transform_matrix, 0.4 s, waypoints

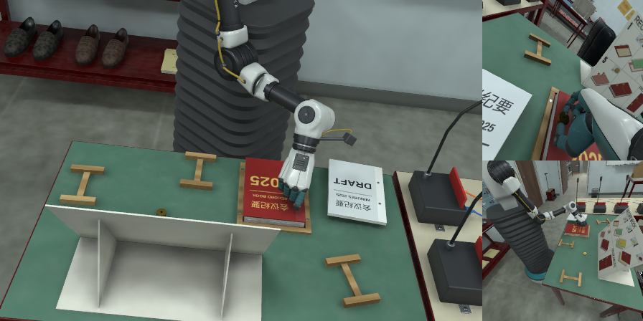R 481 -331 24, 0 2 -100, 46 -89 -2, 10, tips 18 30 106, 18 65 107, 6 45 63, -10 42 57, -22 41 51. Base. Camera 942 -1206 991, -45 60 -66, 74 67 11
matrix: 0.889 0.457 -0.004 0.481 0.457 -0.889 0.017 -0.331 0.004 -0.017 -1.000 0.024; gripper: 0.010; thumb: 0.018 0.030 0.106; index: 0.018 0.065 0.107; middle: 0.006 0.045 0.063; ring: -0.010 0.042 0.057; little: -0.022 0.041 0.051
base: 0.000 0.000 0.000

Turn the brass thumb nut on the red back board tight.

matrix: 0.898 -0.440 0.001 0.480 -0.440 -0.898 0.005 -0.328 -0.002 -0.004 -1.000 0.024; gripper: 0.000; thumb: 0.017 0.033 0.105; index: 0.018 0.059 0.106; middle: 0.006 0.046 0.063; ring: -0.011 0.042 0.057; little: -0.021 0.041 0.051
